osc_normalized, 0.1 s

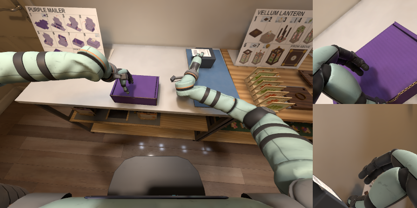R 640 -215 933, 74 -44 -50, 43 -26 86, 31, tips 13 18 104, 18 61 105, 4 61 105. L 478 125 925, -12 -20 -97, -99 9 10, 52, tips 13 -7 105, 18 -71 105, 3 -72 105. Base. Head 0 49. Camera 167 0 1296, 51 0 -86, 0 -100 0

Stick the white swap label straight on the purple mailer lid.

[-0.007, 0.007, 0.006, 0.000, 0.000, 0.000, 0.23, 0.000, 0.000, 0.000, 0.000, 0.000, 0.000, 0.000, 0.000, 0.000, -0.007, 0.007, 0.002, -0.002, -0.002, 0.000, -0.31, 0.000, 0.000, 0.000, 0.000, 0.000, 0.000, 0.000, 0.000, 0.000, 0.027, -0.025, 0.018, 0.000, 0.000]
